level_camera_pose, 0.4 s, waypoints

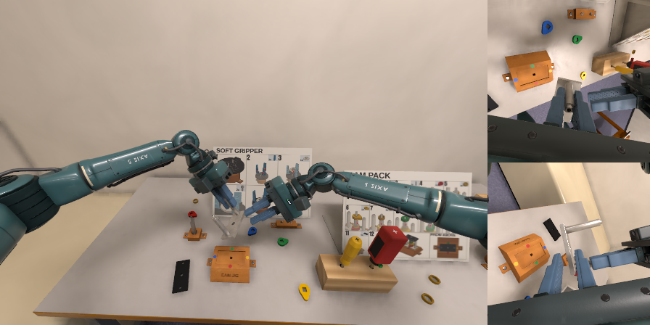R 22 369 336, -85 52 -13, -53 -83 18, 20. L -41 362 378, 53 83 -16, 79 -55 -28, 14. Base. Head 3 31. Camera 594, 0 51 86, 100 0 0
R506592334415552487447417518020 L490591344553583484579445472014 B500500500 E500500

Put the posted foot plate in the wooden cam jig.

R525576333422561513448424539045 L489593344552585489583447484007
